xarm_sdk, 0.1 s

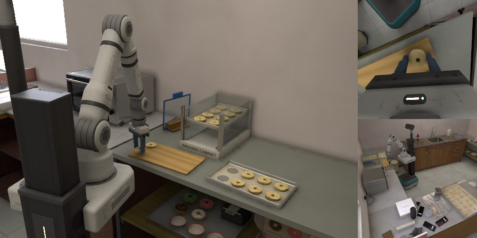R 434 5 43, -1 0 -100, 53 85 -1, 49. Base. Camera -822 -640 719, 88 32 -35, 34 -94 2
arm.set_servo_cartesian([434.3, 5.5, 42.8, -179.7, -0.5, 147.7])
arm.set_gripper_position(378)
base.move(0.0, 0.0, 0.0)

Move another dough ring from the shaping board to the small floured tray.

arm.set_servo_cartesian([420.8, -20.3, 70.2, -179.7, -0.4, 145.2])
arm.set_gripper_position(371)
base.move(-0.1, 0.0, 0.0)
